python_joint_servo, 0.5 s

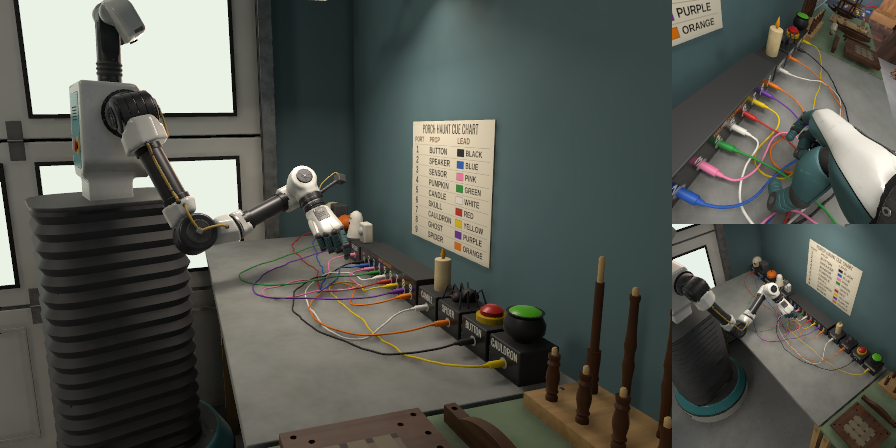R joints 15 20 98 -18 -101 102, 453 -454 86, 32 -4 -95, -23 -97 -4, 37, tips 15 11 115, 15 83 116, 7 44 74, -10 40 66, -21 39 60. Torso joints 327. Base. Camera -277 -1530 419, 54 82 -19, 83 -56 -2
arm.servo_j([0.258, 0.352, 1.715, -0.321, -1.759, 1.786])
arm.gripper.move(0.037)
arm.move_thumb(0.015, 0.011, 0.115)
arm.move_index(0.015, 0.083, 0.116)
arm.move_middle(0.007, 0.044, 0.074)
arm.move_ring(-0.010, 0.040, 0.066)
arm.move_little(-0.021, 0.039, 0.060)
torso.move(0.327)
base.move(0.000, 0.000, 0.000)

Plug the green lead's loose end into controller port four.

arm.servo_j([0.069, 0.456, 2.052, -0.228, -1.844, 1.839])
arm.gripper.move(0.039)
arm.move_thumb(0.015, 0.010, 0.115)
arm.move_index(0.015, 0.084, 0.116)
base.move(0.000, 0.000, 0.001)
